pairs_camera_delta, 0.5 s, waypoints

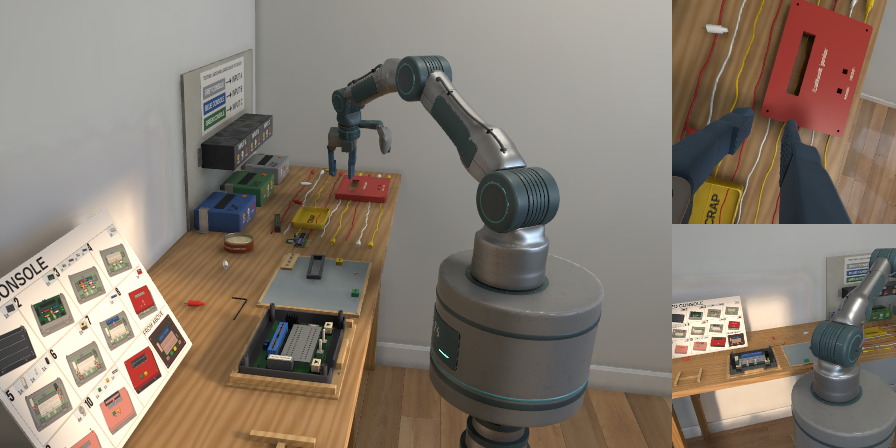R 39 -157 2072, 1 81 59, 99 8 -13, 38. Base. Camera 660, 4 -94 -35

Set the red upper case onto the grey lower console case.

position x=+6 y=-2 z=+45 rotation rx=-0.8 ry=-0.1 rz=+0.2 | base forward=+0 left=+0 turn_left=+0.0
